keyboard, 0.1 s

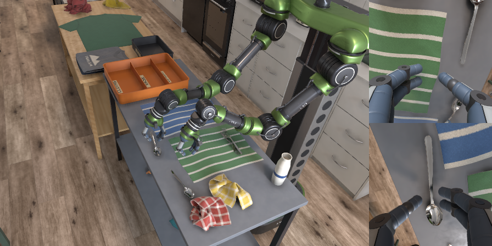R -95 1032 1068, 0 100 0, 95 0 30, 26, tips 0 -22 146, 12 21 147, -12 22 147. L 69 995 949, 0 100 0, -88 0 -48, 26, tips 0 22 145, 12 -21 147, -12 -21 146. Base. Camera 1083, 4 65 76, 100 -5 0

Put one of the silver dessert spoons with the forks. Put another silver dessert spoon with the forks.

L> a1 f2 s10 thumb 0 2 0 middle 0 -1 1
